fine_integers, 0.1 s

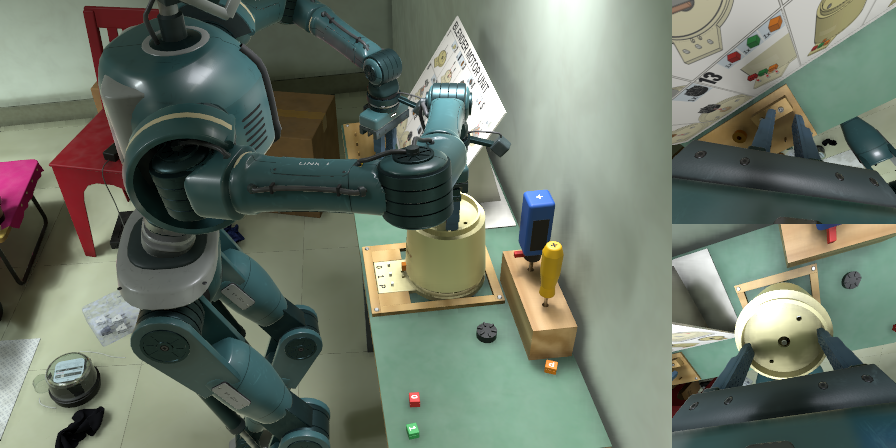R 435 -72 953, 1 0 -100, -2 -100 0, 89. L 374 268 852, 0 1 -100, -72 -69 0, 25. Base. Camera 217 -1039 1734, 2 78 -63, 99 -8 -7
43529,-7162,95336,31379,-318,143,8855,37366,26757,85200,-28843,12300,23,2464,0,0,0

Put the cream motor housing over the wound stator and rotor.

43528,-7162,95136,31374,-317,147,11000,37358,26764,85203,-28844,12299,20,2464,-3,-13,0
